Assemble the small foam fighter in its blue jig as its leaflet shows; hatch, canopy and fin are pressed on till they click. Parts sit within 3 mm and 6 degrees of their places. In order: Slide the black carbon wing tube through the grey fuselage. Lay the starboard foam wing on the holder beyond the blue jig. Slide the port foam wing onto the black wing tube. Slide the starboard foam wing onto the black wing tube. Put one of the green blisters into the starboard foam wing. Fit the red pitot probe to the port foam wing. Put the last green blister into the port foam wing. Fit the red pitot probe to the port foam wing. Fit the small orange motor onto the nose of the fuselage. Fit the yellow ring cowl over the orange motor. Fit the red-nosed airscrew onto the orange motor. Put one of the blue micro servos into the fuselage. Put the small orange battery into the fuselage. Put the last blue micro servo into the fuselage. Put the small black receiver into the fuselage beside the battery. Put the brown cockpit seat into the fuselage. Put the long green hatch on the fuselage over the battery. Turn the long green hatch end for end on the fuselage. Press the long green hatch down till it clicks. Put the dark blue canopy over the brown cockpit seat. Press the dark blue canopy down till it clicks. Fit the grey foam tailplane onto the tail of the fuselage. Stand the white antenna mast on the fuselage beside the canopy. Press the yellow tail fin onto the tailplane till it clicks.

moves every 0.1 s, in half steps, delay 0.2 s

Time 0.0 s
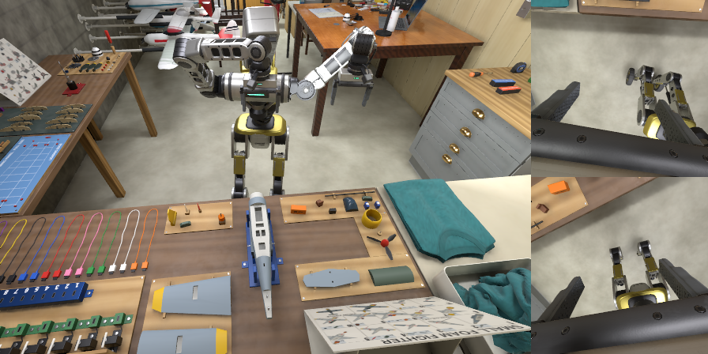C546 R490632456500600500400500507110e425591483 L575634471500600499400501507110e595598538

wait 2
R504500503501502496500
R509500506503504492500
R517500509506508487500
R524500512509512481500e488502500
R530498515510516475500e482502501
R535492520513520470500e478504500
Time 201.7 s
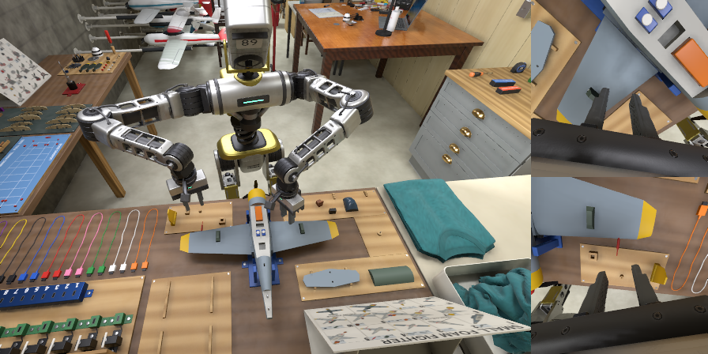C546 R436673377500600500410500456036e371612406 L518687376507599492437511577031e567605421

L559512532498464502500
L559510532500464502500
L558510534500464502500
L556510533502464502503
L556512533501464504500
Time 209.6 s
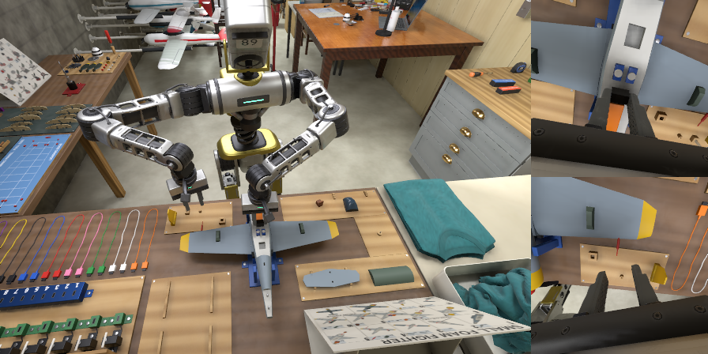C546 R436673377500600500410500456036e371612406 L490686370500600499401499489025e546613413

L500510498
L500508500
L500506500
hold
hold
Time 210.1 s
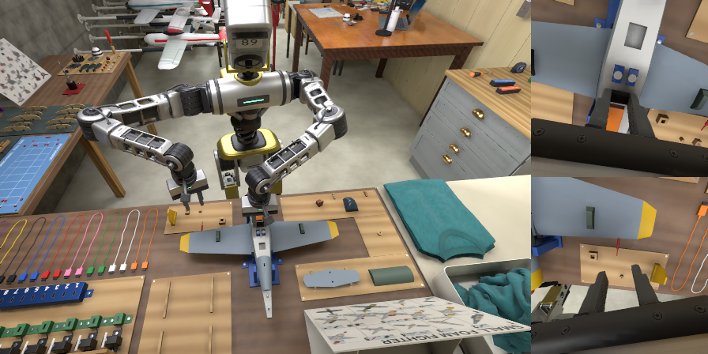C546 R436673377500600500410500456036e371612406 L490688369500600499401500489025e545615412

hold
L500500500500500500510
hold
hold
hold
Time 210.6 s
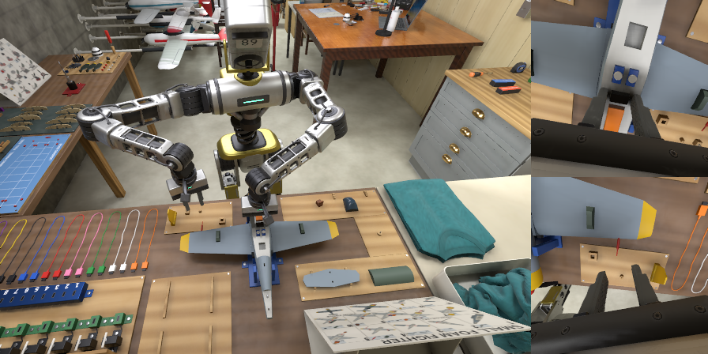C546 R436673377500600500410500456036e371612406 L490689369500600499401500489035e545615412

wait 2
L505486505e508486503
L515462510500498500500e517468506
L537456525500494500500
L565474544502488500500
L586492557502484500500
L591500562500484500500e593476544
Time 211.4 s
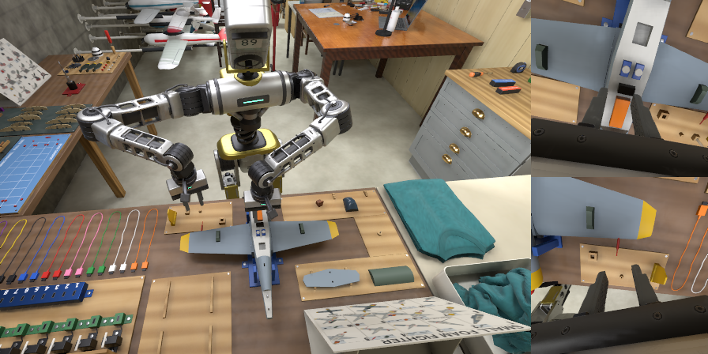C546 R436673377500600500410500456036e371612406 L496682373500600499401500486035e555608416

L591500564500486500500e587478549
L589502562502486500500e586486555
L591504562502484500500e581494561
L591508562502484498500e580496568
L589516562502484498500e574502572
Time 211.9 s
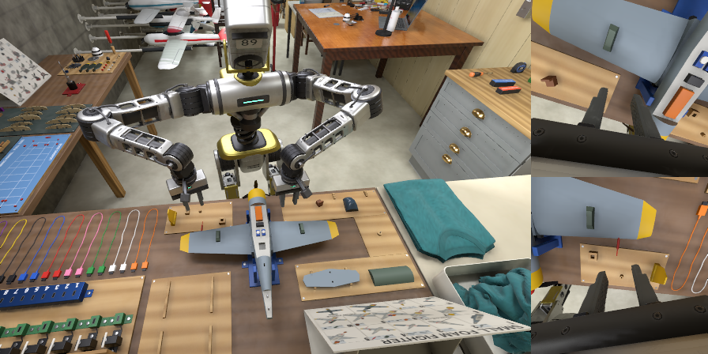C546 R436673377500600500410500456036e371612406 L520682390499600499404499472035e580604430

L587526559502486500500e565510573
L584538557502486500500
L578550554500486498500
L561560544500490498500
L537562527502494500500
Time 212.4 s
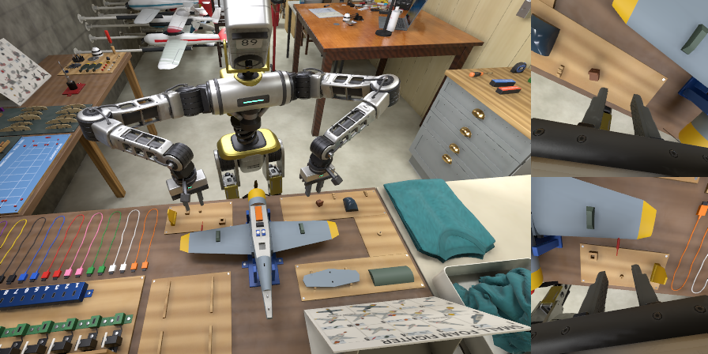C546 R436673377500600500410500456036e371612406 L543689406499600500409499458035e597608450

L517548512
L506524503
hold
hold
hold
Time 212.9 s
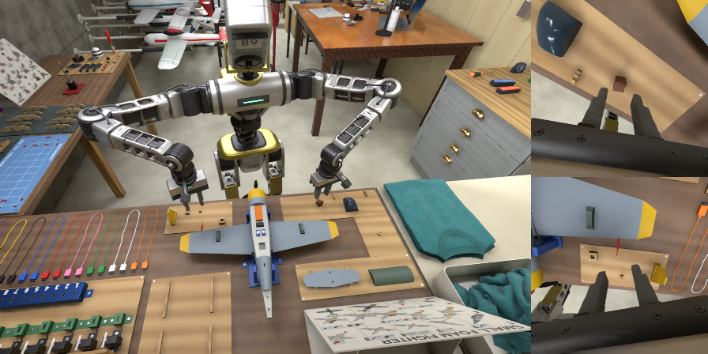C546 R436673377500600500410500456036e371612406 L551700411499600501411500455035e600613453

hold
hold
L500498498
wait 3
L500522500498500498500
L500544500
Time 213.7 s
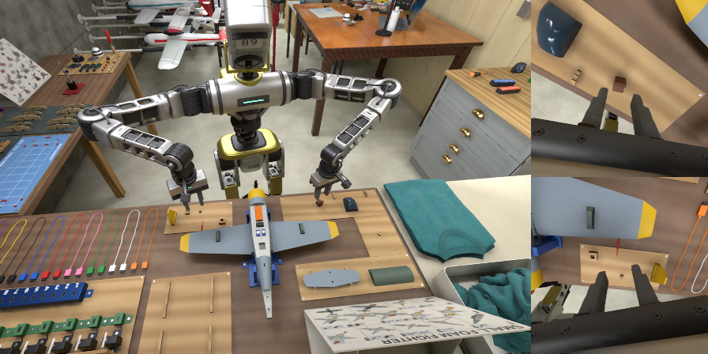C546 R436673377500600500410500456036e371612406 L551700410500600501411500455035e600613453

L500552500e499540492
L502546500500502500500e504542500
L502528502e502528500
hold
hold
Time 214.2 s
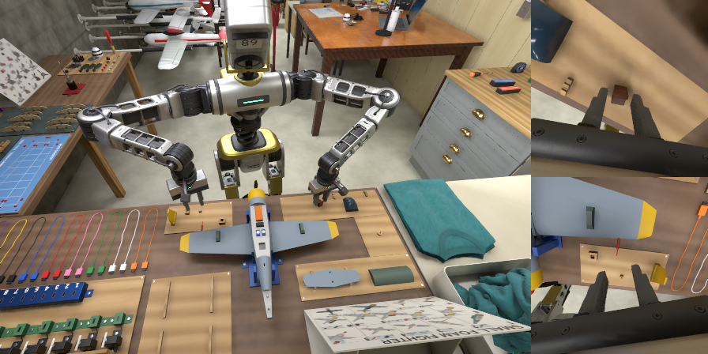C546 R437673377500600500410500456036e371612406 L551711411501600500410501456035e599621451

L500500500500500500465
L500500500
hold
hold
hold
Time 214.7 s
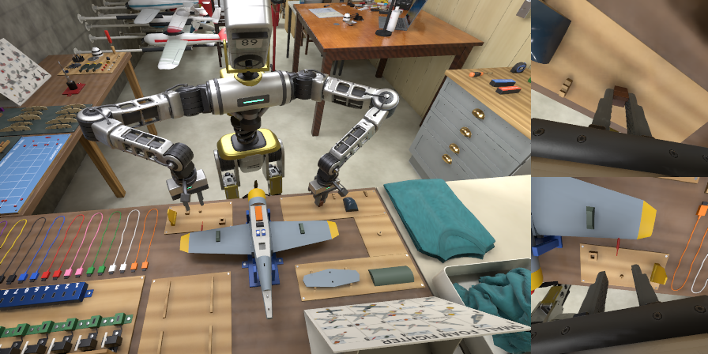C546 R436673377500600500410500456036e371612406 L551711411501600500410501456019e599621451

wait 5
L502474500
L506446501
L518426504
L529418508
L535414510
L537414511e515468554
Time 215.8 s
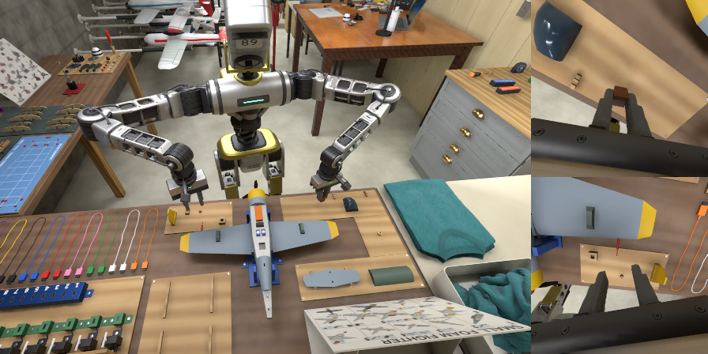C546 R436673377500600500410500456036e371612406 L553698411501600499410500456019e602615459

L539414511500500500500e511472554
L537416509e510480552
L531428508e507486541
L525444507
L514468504
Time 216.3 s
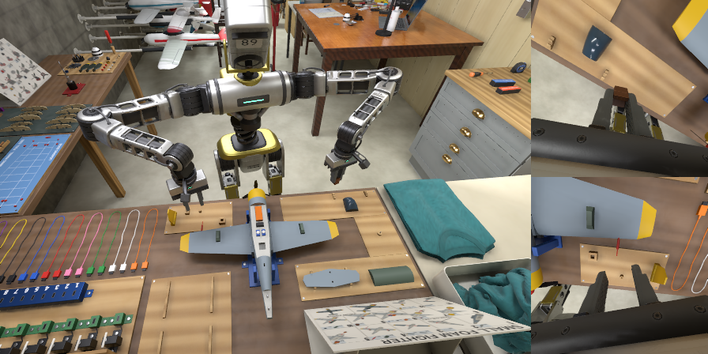C546 R436673377500600500410500456036e371612406 L563675414500600499410500456019e606609473

L506490501
hold
hold
hold
hold
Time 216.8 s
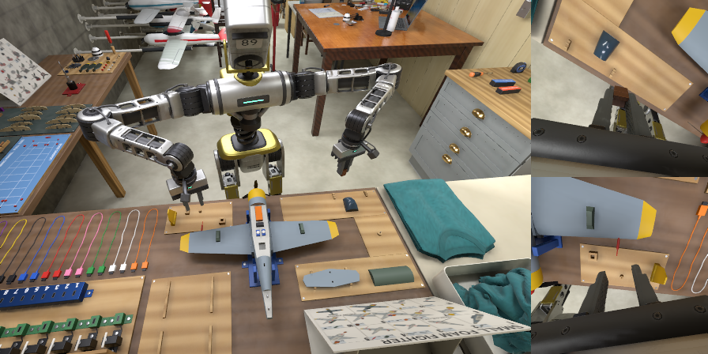C546 R436673377500600500410500456036e371612406 L566670415501600499410500456019e606608475

B503500495
B514500481
L498500498 B527499463
R498504496 B537498451
L498502494 B538498451
R498500500 B530499461
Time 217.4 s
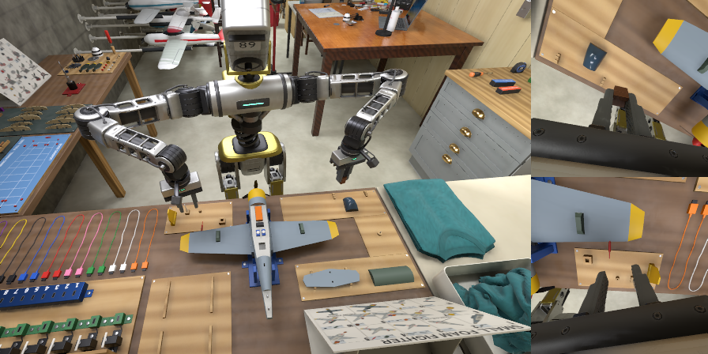C546 R427673371500600500406500466036e366612407 L560670393501600499406500466019e607608453

B515500479
hold
R502496504 L502498506
hold
hold
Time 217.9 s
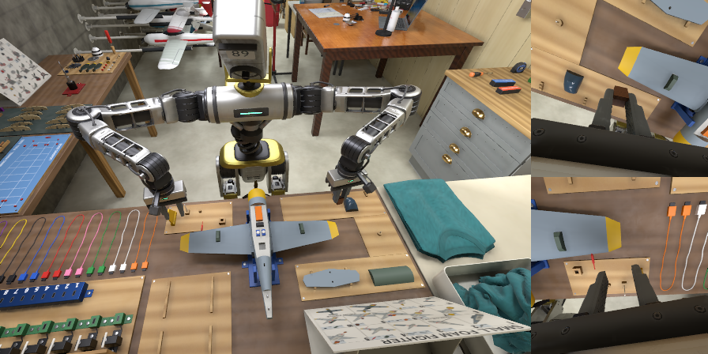C546 R423673368500600500404500471036e363612408 L557670383501600499404500471019e606608435

hold
hold
L471502485500502500500
L443506470500504500500
L424510459500506500500
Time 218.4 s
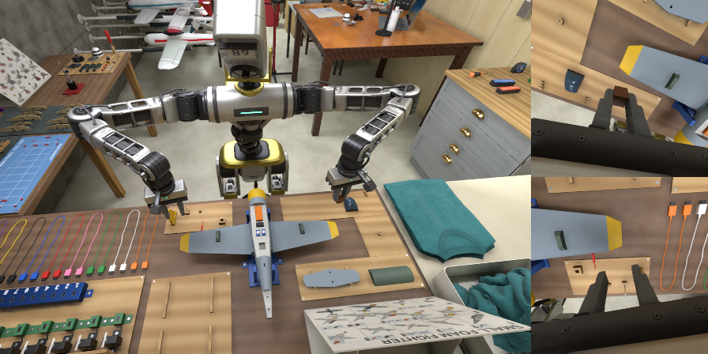C546 R423673368500600500404500471036e363612408 L555670382500600499404500472019e605608433

L418510456500506500500
L414508456500508500500e440480417
L414508456500508502500
L414508454498506502500
L414510454498506502500
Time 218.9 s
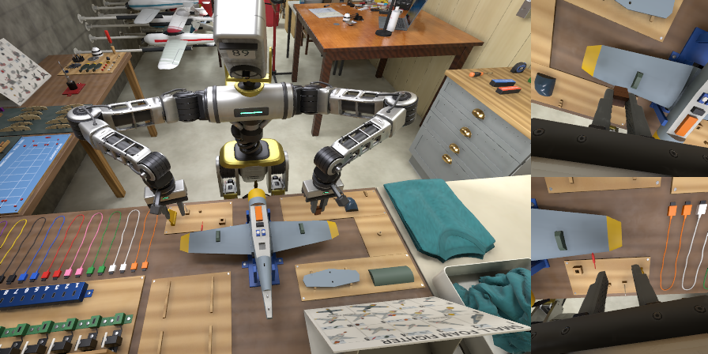C546 R423673368500600500404500471036e363612408 L533672370501600500402501478019e591603411

L414510454498508500500
L414510456500508500500e417502442
L414508456500506500500e418504450
L414510456498506502500e418510456
L416512456498508502500
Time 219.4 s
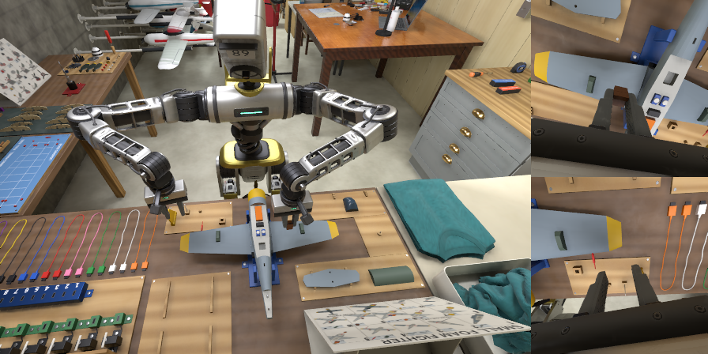C546 R423673368500600500404500471036e363612408 L507675357501600500401501485019e569604394

L422516457
L447528472500504500500
L475540487
L496530496
L502510498
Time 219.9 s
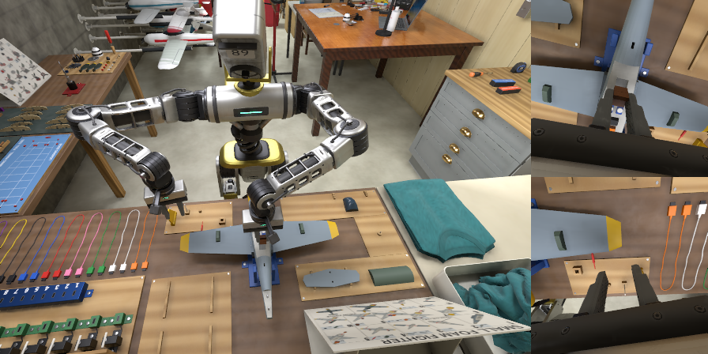C546 R423673368500600500404500471036e363612408 L492681350500600500401500489019e552610387

hold
hold
L502502500494500504500
L502506500486500511500
L502508500483500515500
L500508500487500513500
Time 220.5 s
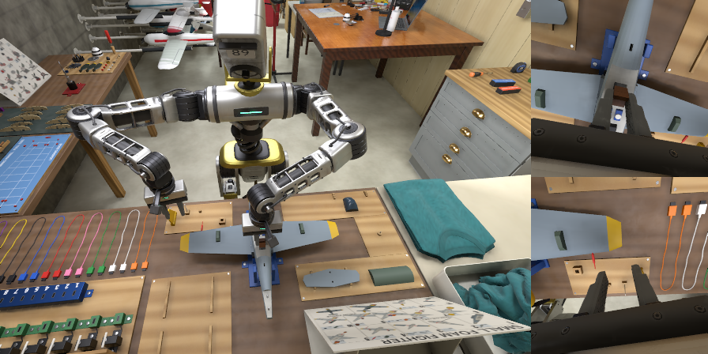C546 R423673368500600500404500471036e363612408 L493683349498600497401497489019e555611387

L498508502e510498504
L498508500e498496500
L500506500
L502504502
L504502504
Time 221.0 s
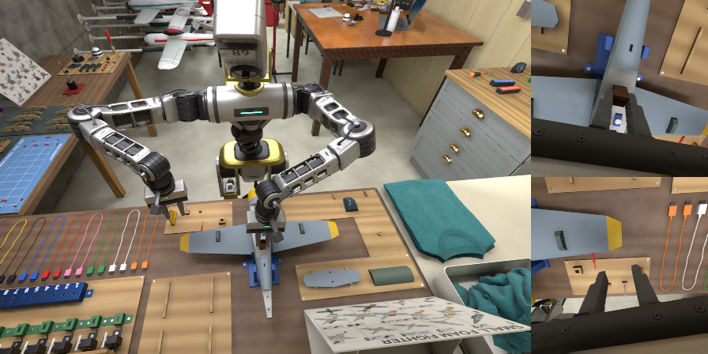C546 R423673368500600500404500471036e363612408 L493685349491599489401490489019e559611388

L502502502504500496500
L500502500510500490500
L500504500513500487500
L500504500514500489500
L500506498510500492500
